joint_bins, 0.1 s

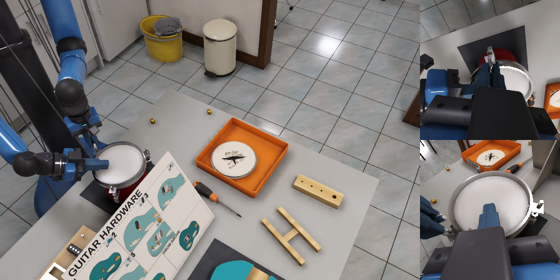R joints -13 18 62 66 -59 -86, 582 79 154, 26 86 -43, 96 -29 0, 0. L joints -18 16 95 0 -111 -167, 501 82 189, 0 0 -100, 8 100 0, 8. Torso joints 830. Base. Camera 1343 8 1100, -53 33 -78, 57 82 -3

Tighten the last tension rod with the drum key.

128 128 128 128 128 128 1 128 128 129 128 128 168 1 128 128 128 128
